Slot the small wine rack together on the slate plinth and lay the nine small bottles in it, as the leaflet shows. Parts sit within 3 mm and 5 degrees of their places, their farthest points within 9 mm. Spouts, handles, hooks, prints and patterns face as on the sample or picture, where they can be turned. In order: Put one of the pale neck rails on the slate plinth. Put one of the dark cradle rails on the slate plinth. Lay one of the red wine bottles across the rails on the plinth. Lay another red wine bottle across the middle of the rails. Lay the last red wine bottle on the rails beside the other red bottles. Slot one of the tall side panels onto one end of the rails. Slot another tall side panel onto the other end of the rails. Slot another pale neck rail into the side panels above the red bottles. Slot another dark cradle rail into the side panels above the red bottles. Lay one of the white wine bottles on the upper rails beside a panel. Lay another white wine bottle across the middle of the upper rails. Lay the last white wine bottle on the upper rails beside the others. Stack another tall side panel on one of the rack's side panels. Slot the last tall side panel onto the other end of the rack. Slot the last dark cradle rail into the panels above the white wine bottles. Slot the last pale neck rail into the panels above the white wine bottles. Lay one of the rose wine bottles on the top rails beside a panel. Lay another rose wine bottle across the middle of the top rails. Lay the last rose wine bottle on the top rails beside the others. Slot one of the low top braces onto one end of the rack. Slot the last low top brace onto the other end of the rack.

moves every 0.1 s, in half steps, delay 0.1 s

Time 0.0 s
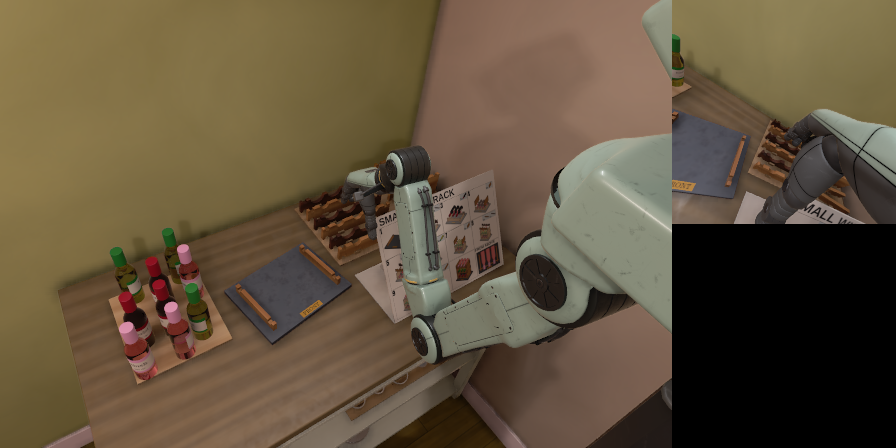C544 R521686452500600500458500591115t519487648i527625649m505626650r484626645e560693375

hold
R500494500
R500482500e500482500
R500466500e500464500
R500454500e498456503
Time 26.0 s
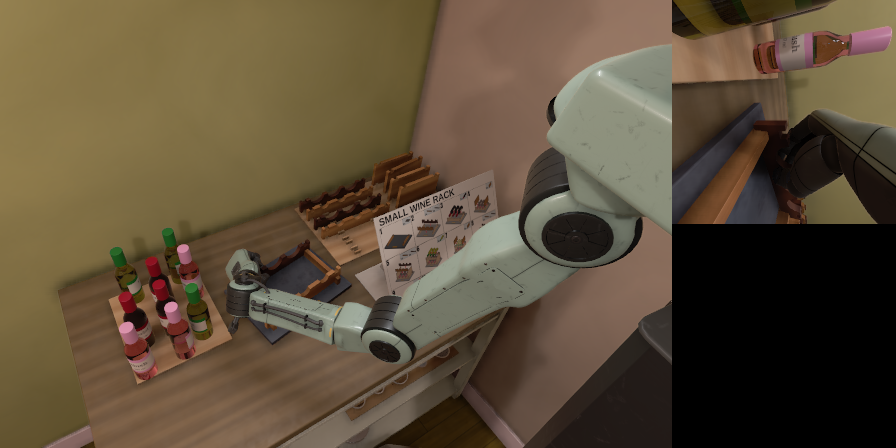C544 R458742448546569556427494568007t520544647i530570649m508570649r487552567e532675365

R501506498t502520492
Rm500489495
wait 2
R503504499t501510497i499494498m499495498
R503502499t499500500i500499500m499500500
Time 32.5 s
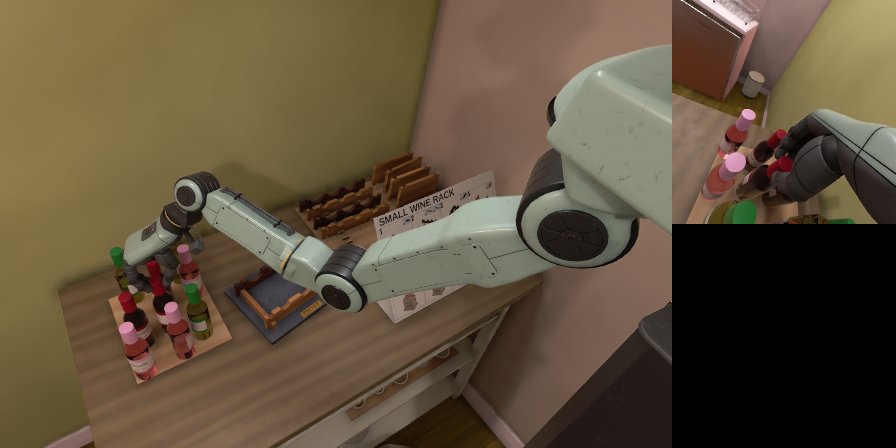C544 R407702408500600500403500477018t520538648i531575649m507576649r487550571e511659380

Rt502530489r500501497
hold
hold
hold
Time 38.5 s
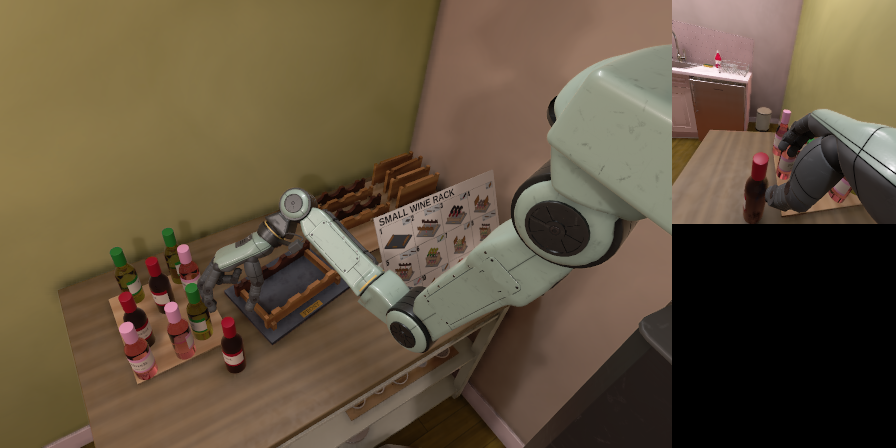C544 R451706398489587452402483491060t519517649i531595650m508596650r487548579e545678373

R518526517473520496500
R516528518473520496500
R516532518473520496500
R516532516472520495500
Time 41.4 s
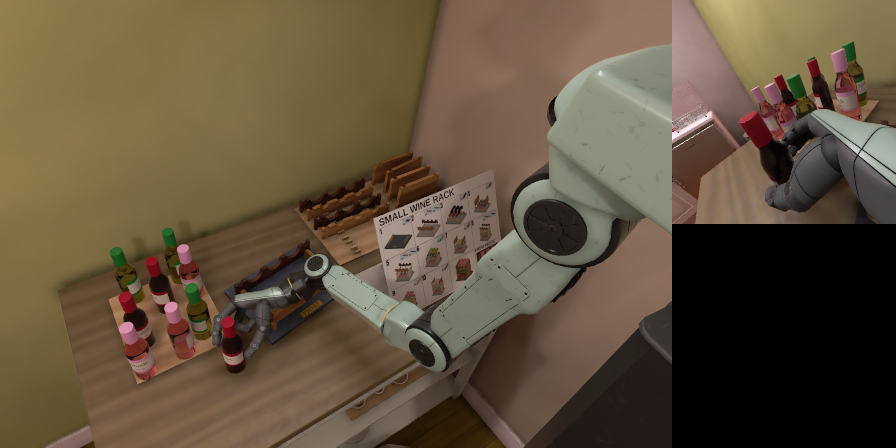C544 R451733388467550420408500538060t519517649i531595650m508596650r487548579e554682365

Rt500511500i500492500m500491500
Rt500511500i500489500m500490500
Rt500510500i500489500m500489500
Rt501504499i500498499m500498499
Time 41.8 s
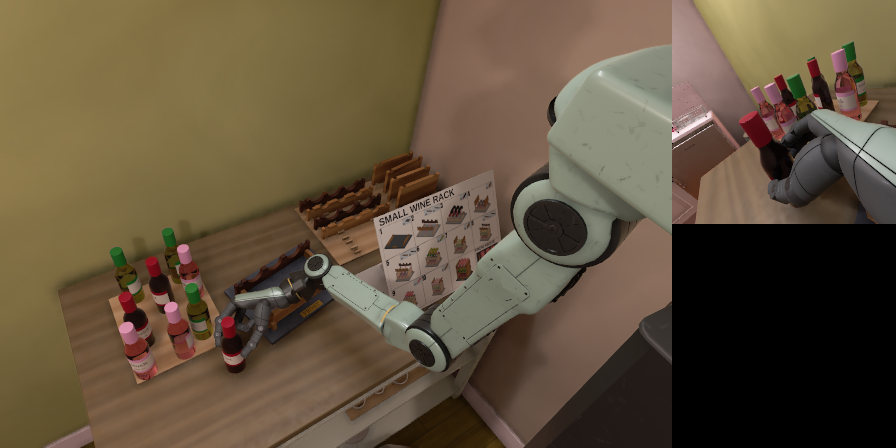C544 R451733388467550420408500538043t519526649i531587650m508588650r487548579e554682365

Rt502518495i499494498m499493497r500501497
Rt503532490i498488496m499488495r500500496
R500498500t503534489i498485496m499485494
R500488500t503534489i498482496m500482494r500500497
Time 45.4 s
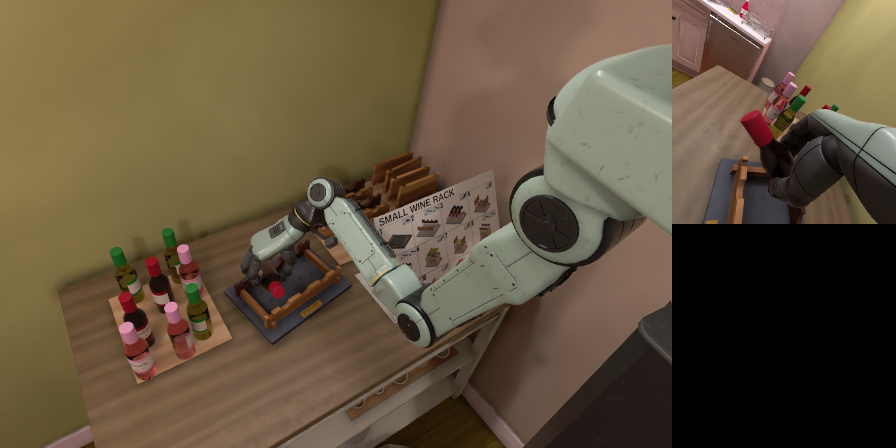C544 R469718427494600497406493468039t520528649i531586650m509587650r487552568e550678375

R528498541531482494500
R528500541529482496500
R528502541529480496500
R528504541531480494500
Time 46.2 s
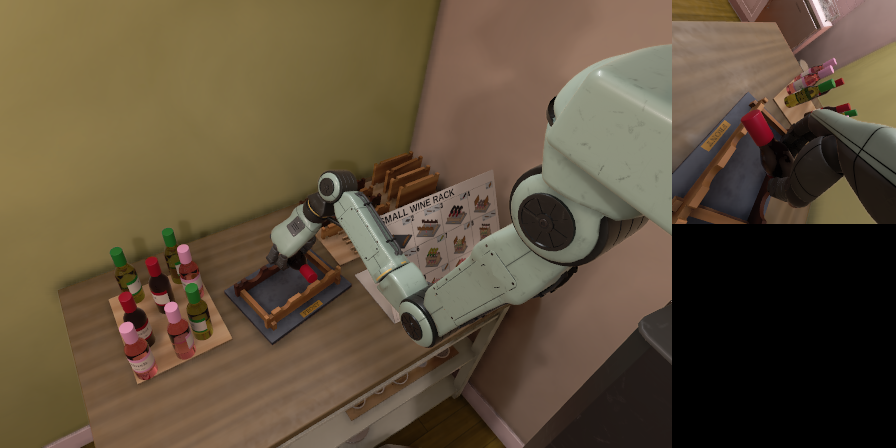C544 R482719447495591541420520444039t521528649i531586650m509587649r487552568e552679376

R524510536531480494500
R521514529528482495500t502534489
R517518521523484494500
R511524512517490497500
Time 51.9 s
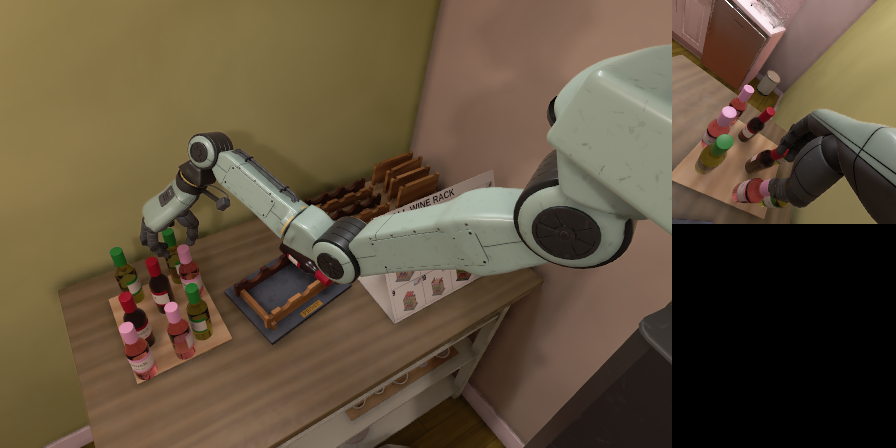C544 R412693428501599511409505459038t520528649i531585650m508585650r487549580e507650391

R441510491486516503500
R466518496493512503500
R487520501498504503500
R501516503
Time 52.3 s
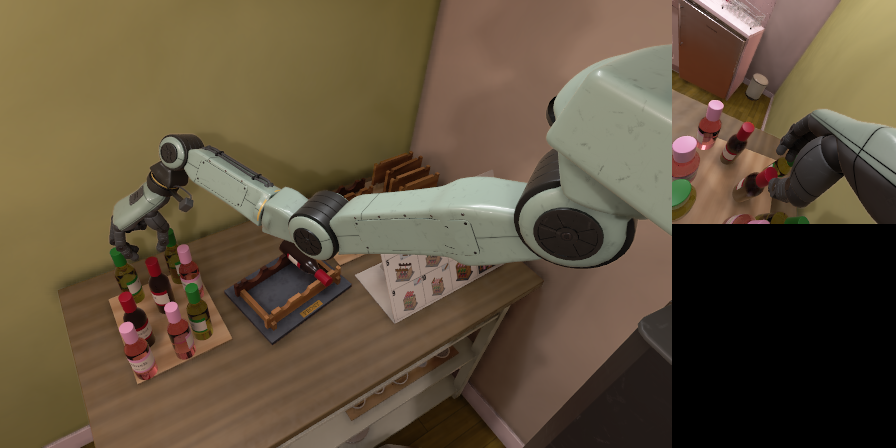C544 R399695425501600500405501469038t520528649i531585650m508585650r487549580e498639393

R501506503
R502502501
hold
hold
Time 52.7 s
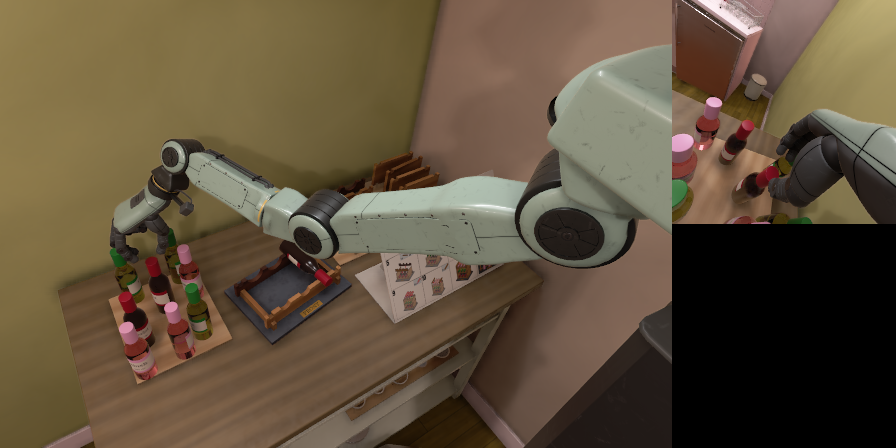C544 R398697425500600500405500469038t520528649i531585650m508585650r487549580e498639394

R502514501
R501528503
R501536503
R502536501
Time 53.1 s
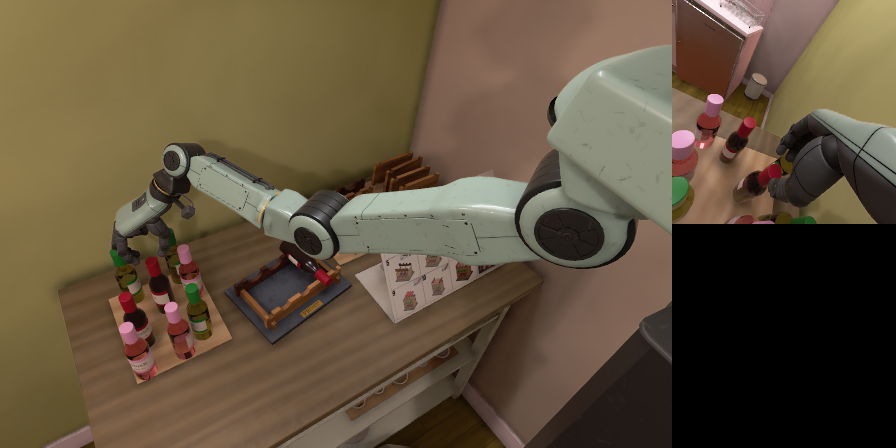C544 R399700425500600500405500469038t520528649i531585650m508585650r487549580e498639394

R500532500
R500524500
R500512500
hold
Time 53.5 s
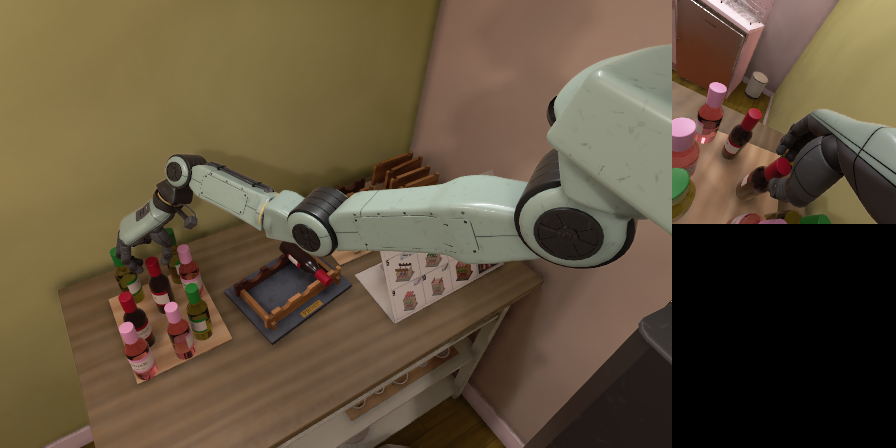C544 R399707425500600500405500469038t520528649i531585650m508585650r487549580e498638394

hold
Rt500501500i500498500m500499500
Rt500505500i500494500m500495500
Rt500508500i500491500m500492500
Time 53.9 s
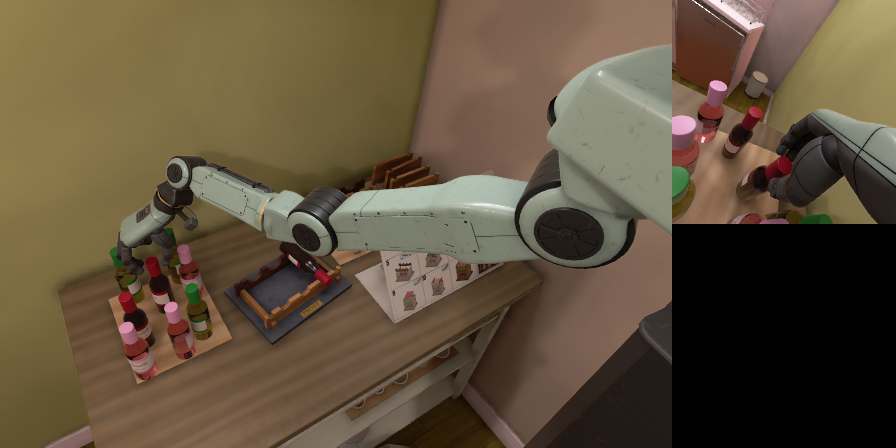C544 R399707426500600500405500469037t520528649i531584650m508584649r487549580e498637394

Rt500510500i500490500m500490500
Rt500510500i500494500m500490500
Rt500497500m500495500
Rt500506498i499496499m500498499r500500499
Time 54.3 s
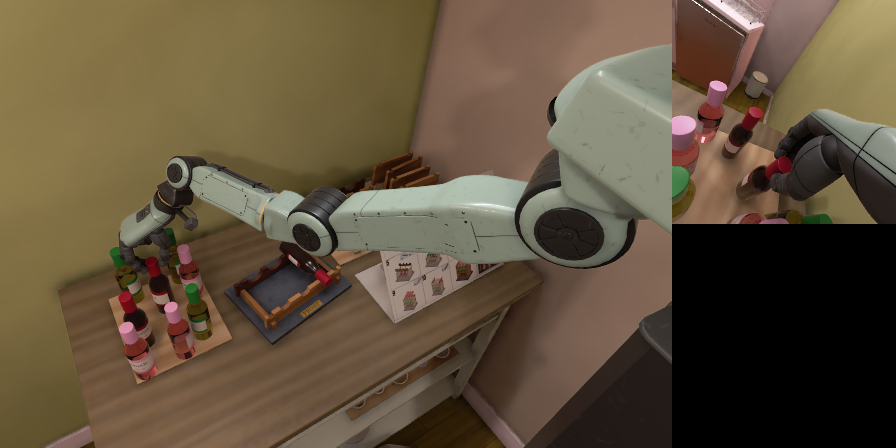C544 R399707426500600500405500469021t520535649i531576651m508575650r487549580e498638394

Rt501519494i498490497m499493496r500500497
R500498500t502524493i498490497m499492496r500500496
R502488501t502524492i498489496m499491496
R500478500i498488496r500500496
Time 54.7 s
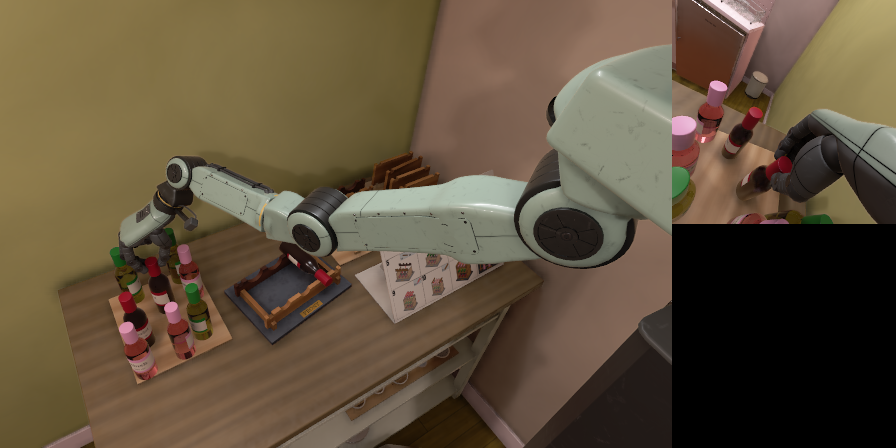C544 R399707425500600500405500469019t519536648i531574650m508574650r487549577e498638394

R500472500t503526491i498486495m500489495
R500474500t503528490i498485495m500487494r500500497
R500482500t503530489i498484494r500501497
Rr500501497
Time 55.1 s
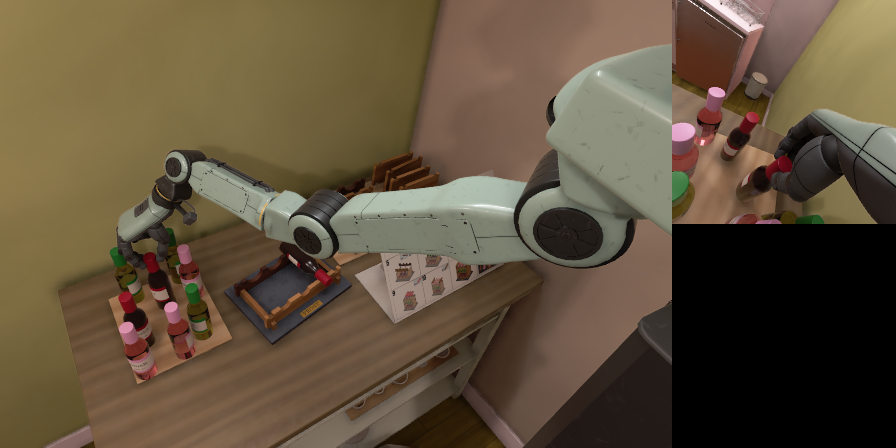C544 R399703425500600500405500469018t520537648i531575650m508574650r487549573e498639394

R500494500t503529489r500501497
Rt503528490i497485495r500501497
hold
hold
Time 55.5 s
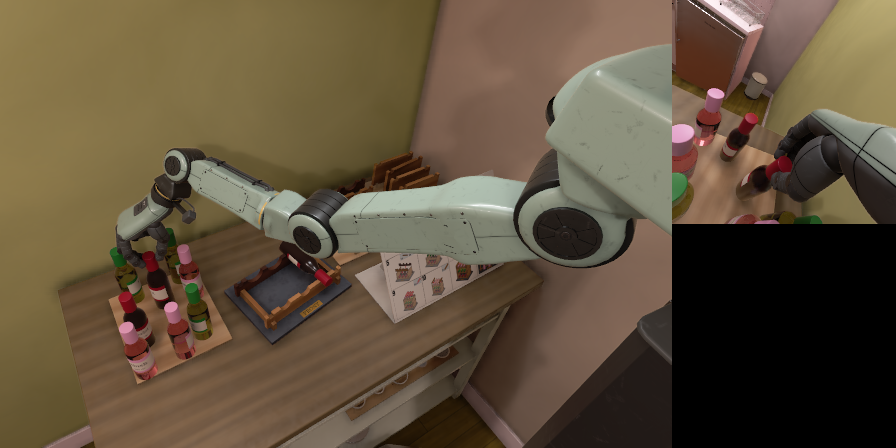C544 R398702426500600500405500469018t519537648i531574650m508574650r487550569e498639394

Rt503527490i498486495m499488494r500501498
hold
Rt503526491
R503494499
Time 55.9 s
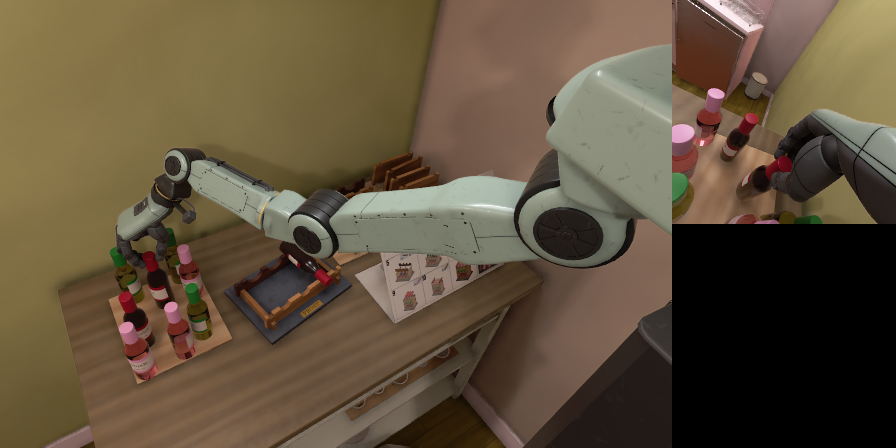C544 R398702426500600500405500469018t520537648i531574650m508574649r487551567e498639394

hold
hold
hold
R502480497
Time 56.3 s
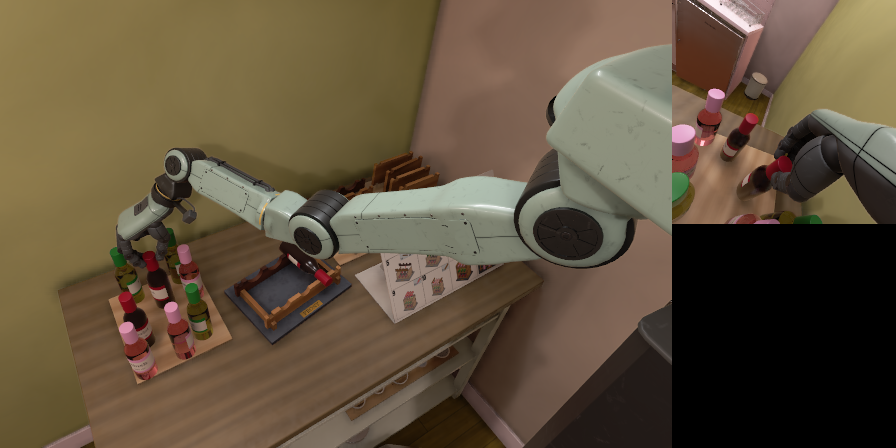C544 R399702425500600500405500469018t520537648i531574650m508574649r487551567e499639394

R505460493
R512438486499498502500
R517422478
R524410472497496501500
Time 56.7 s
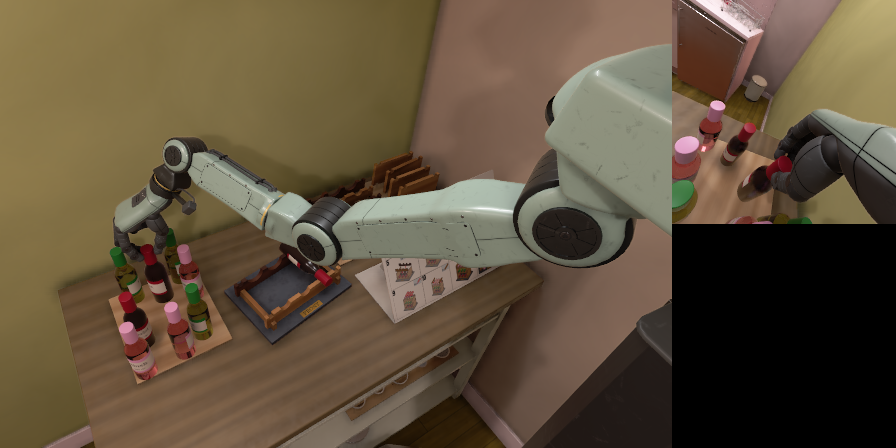C544 R400692423499600500405499468018t520537648i531574650m508574649r487551567e500642393

R526406469497496501500
R528406466497496501500
R532408464497496501500
R536410462497496501500
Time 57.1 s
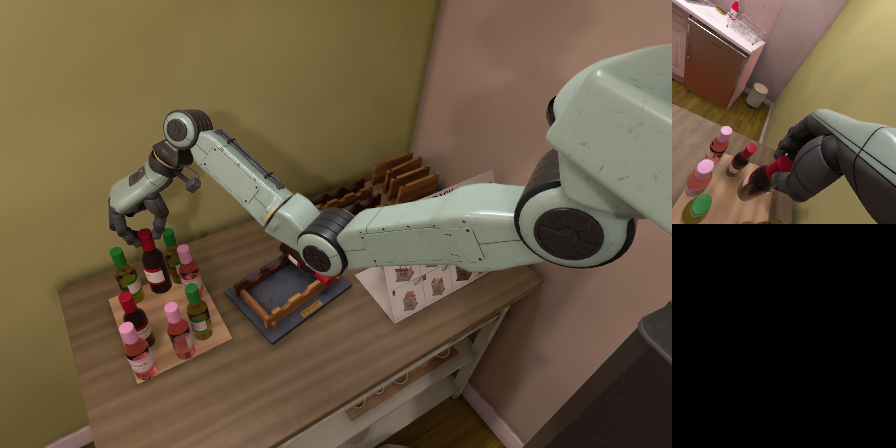C544 R406673416498600499406497465018t520537648i531574650m508574649r487551567e502646390

R543414459497494498500
R554426452497494498500
R564442449497496498500
R575472447498496496500
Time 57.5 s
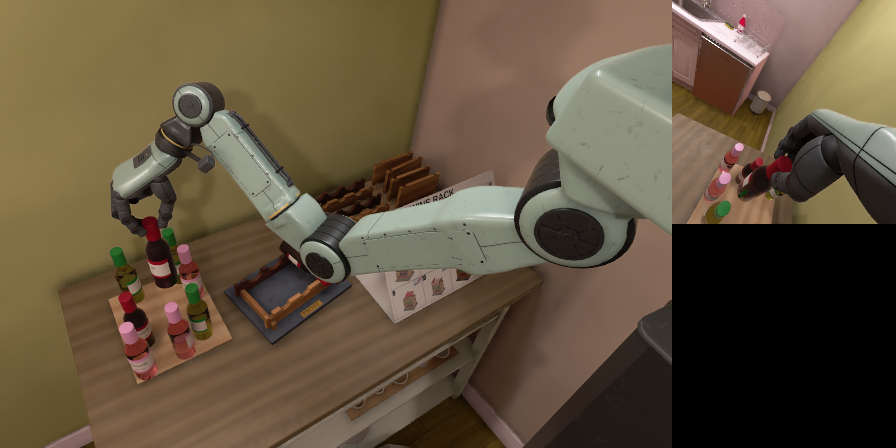C544 R416656407497600498407496462018t520537648i531574650m508574649r487551567e504648389

R582498447498496496500
R577528451498494496500
R568554457
R558572462498496496500
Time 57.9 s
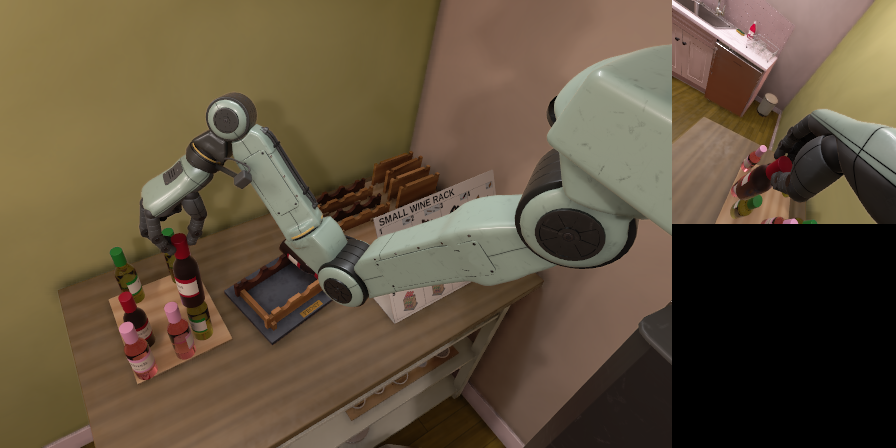C544 R433658396498600497409498460018t520537648i531574650m508574649r487551567e512659383

R550580466499494497500
R542586470501494498500
R537590474501496498500
R533590476501496498500
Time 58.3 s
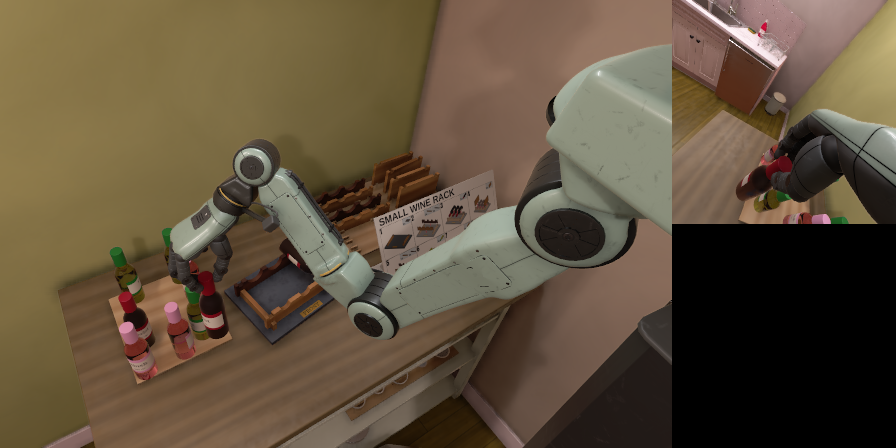C544 R444677389500600498410499456018t520537648i531574650m508574649r487551567e526671374

R529590479501496498500
R524584482503496499500
R519572486
R511556491502498501500
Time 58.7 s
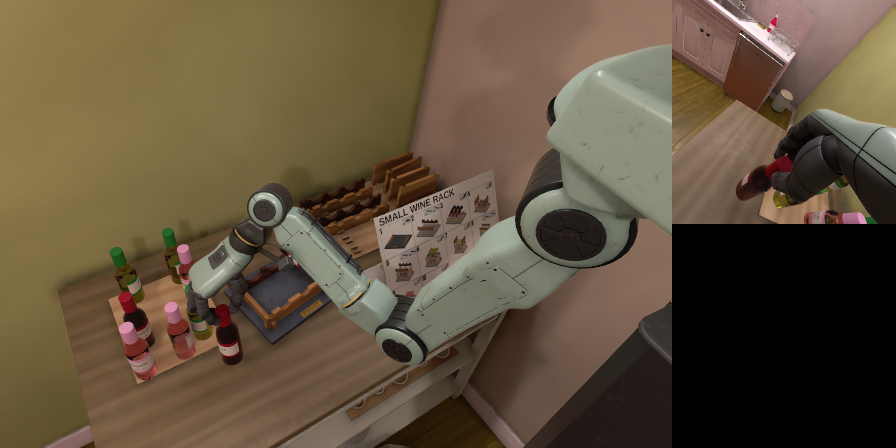C544 R450697384501600499411500454018t520537648i531574650m508574649r487551567e539678366

R506544495
R504534498
R503526499
R500516500
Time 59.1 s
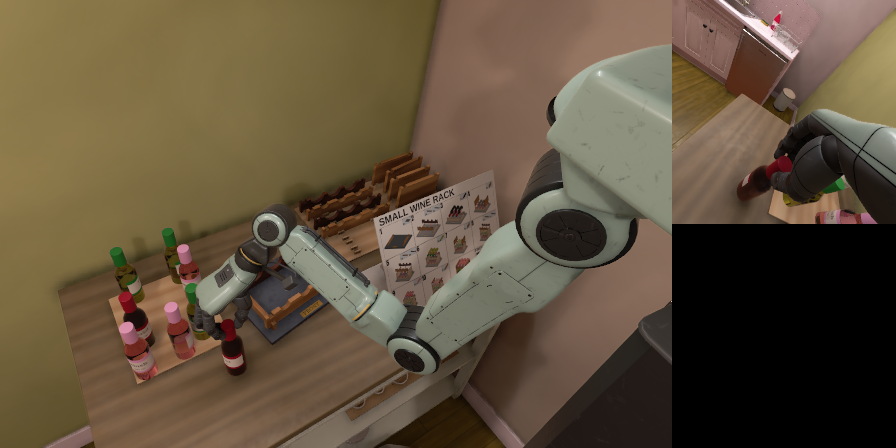C544 R451707383500600500412500453018t520537648i531574650m508574649r487551567e545680363

R500510500t502520493i498489496m500491496
R501504498t501507498i499496499m500497499
Rt500499500i500501500m500501500
hold
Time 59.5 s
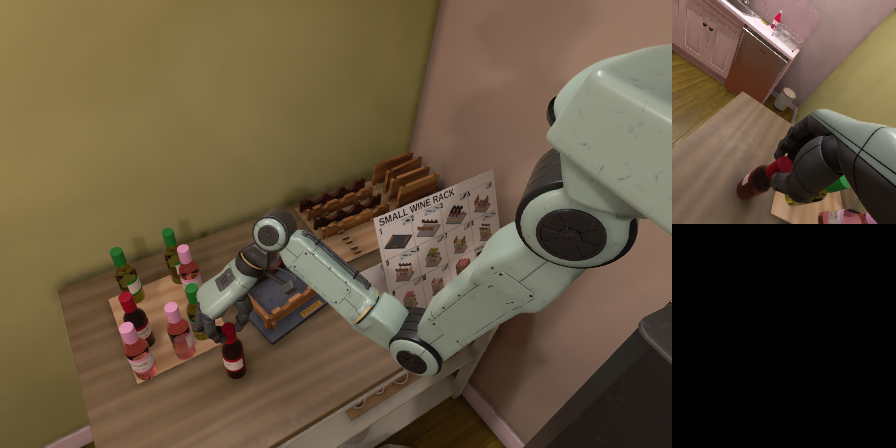C544 R451709383500600500412500453020t519536648i531575650m508575649r487551567e546680362

Ri500501500m500501500
Rt500500499i500501500m500501500
Rt500498500i500503500m500503500
Rt500494500i500508500m500507500r500499504
Rt500492501i500508500m500508500r500497507
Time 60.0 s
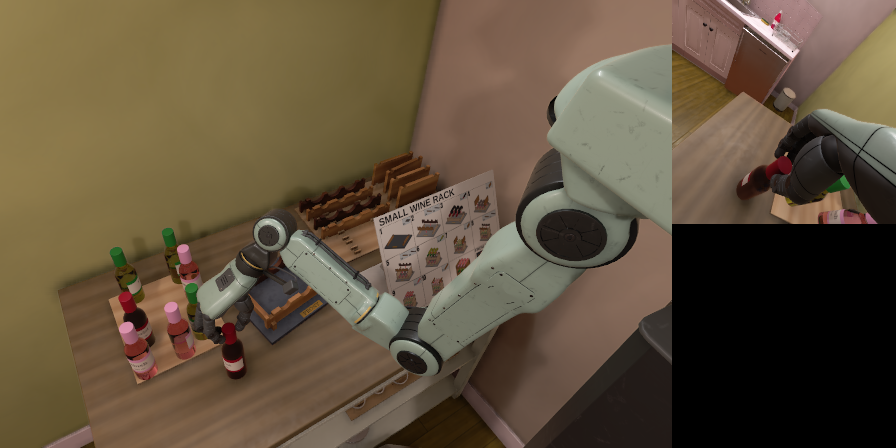C544 R451709383500600500412500453026t519533648i531578650m508578650r487551567e546680362

Rt500495500r500497508
Rr500499507
Ri499500500r500500505
Rr500500504
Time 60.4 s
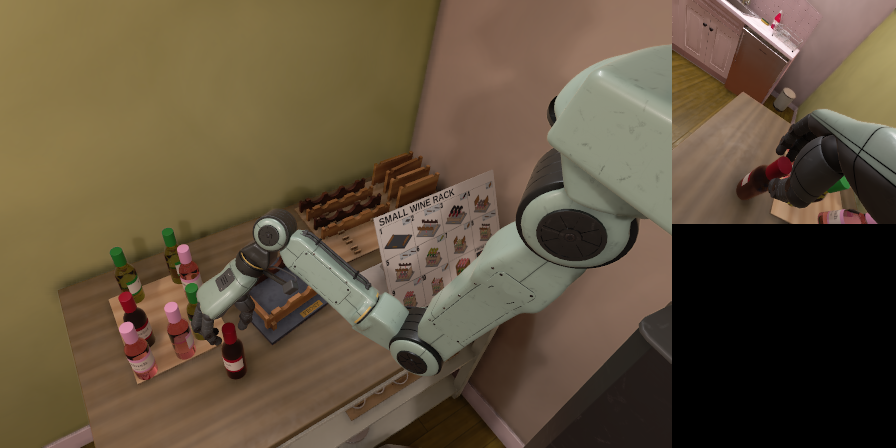C544 R451709383500600500412500453038t519527648i531585650m508585650r487548576e546680362

hold
hold
R501488503t500496500i500504499m500504500
R499478504496502499500t500493500i500507499m500507500
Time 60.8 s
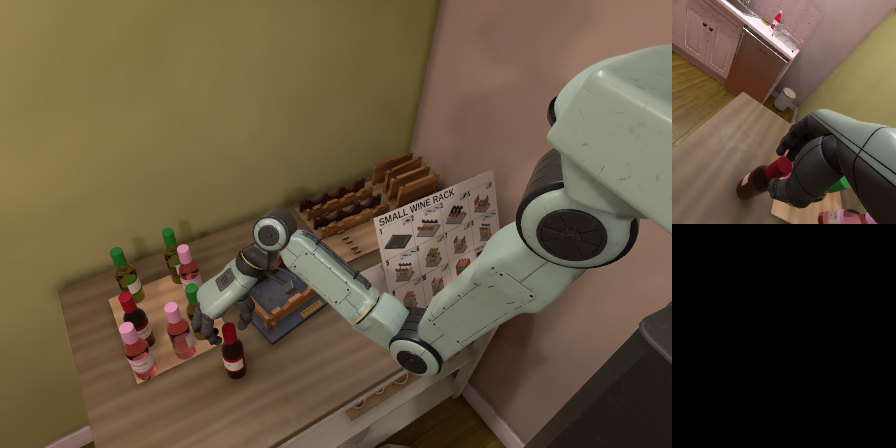C544 R451709383500600500412500453038t519528648i530585650m508585650r487548579e546680362

R495478511487510501500t500490500i500510500m500510500
R492486519479516503500
R491494523474518502500
R494500527473520501500
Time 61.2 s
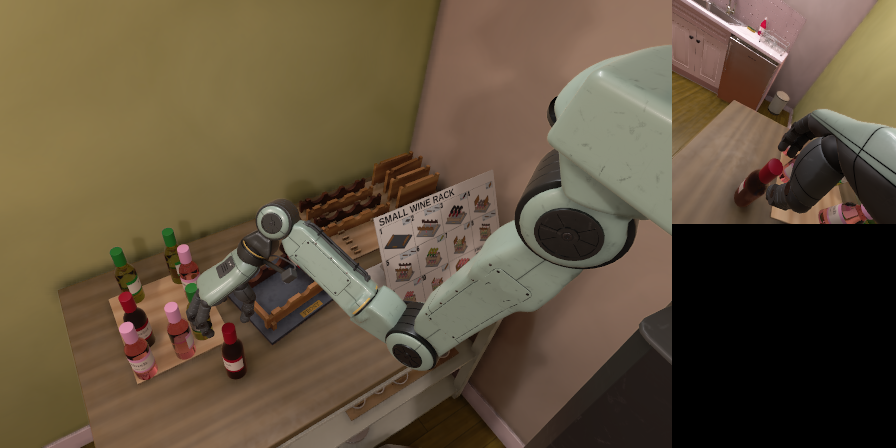C544 R450705386499599488408494461058t519518648i530595650m508595650r487548579e544680365

R495504528473520501500
R499506526473520501500
R502510526473520501500
R506512526473520501500
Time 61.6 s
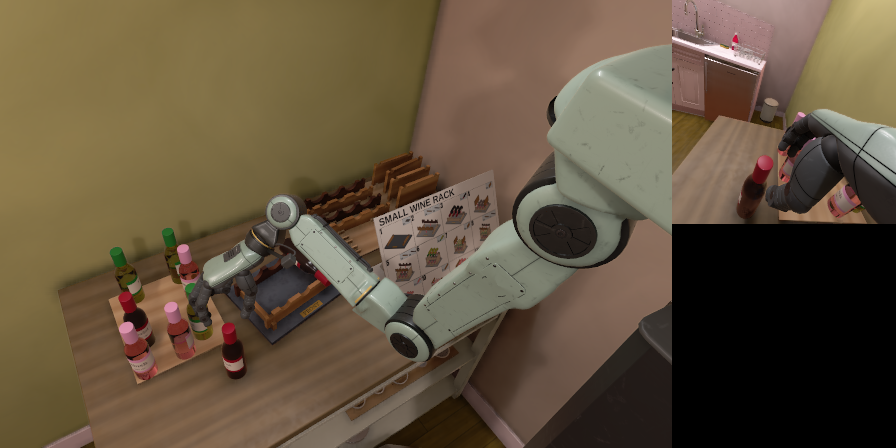C544 R449706391495594468403487478059t519517648i530595650m508596650r487548579e545679368

R515516525471520500500
R520518523471518500500
R521522522472518498500
R520526521471518497500
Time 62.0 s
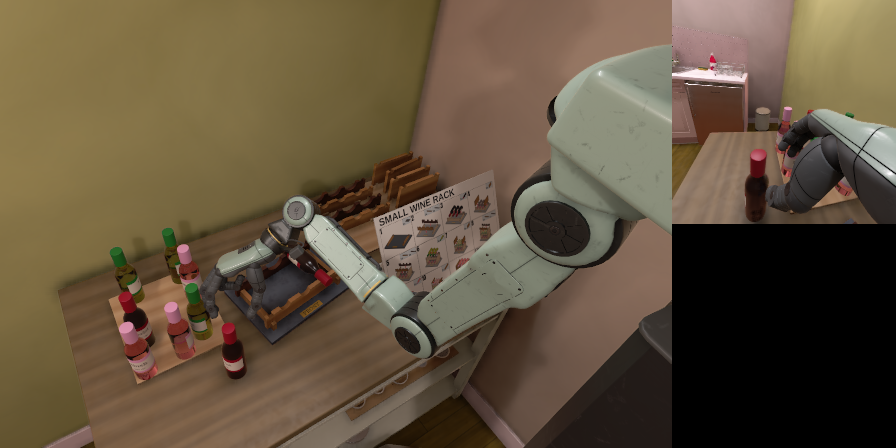C544 R452709395489585448401484496059t519517648i530595650m508596650r487548579e547679370

R517528521471516497500
R514530522472516495500
R511532520470516494500
R509532516470516494500
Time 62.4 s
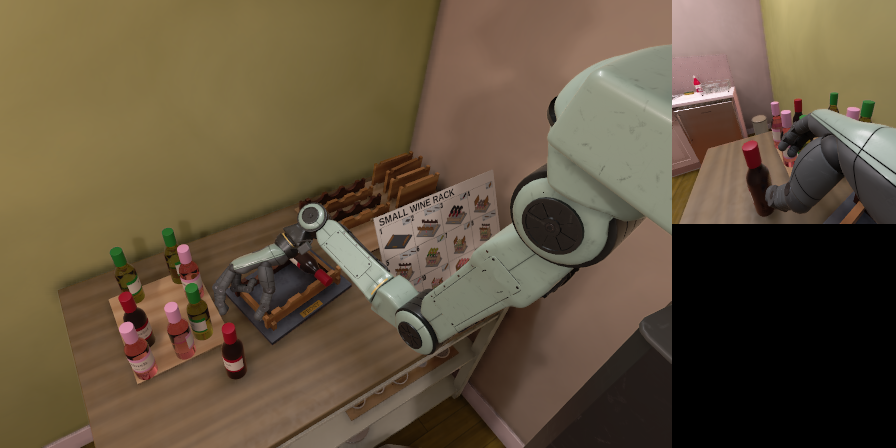C544 R455715399483571432401488512059t519517648i530595650m508596650r487548579e550679372

R507532514473516494500
R507530512473514494500
R504524508476512496500
R502518501481510496500
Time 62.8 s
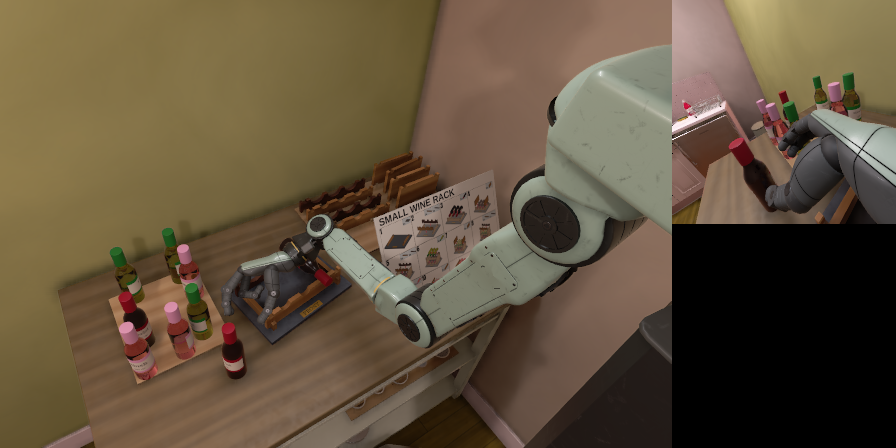C544 R456721402478555420403497525059t519517648i530595650m508596650r487548579e550678375

R498516492489506498500
R497514483
R497508486
hold
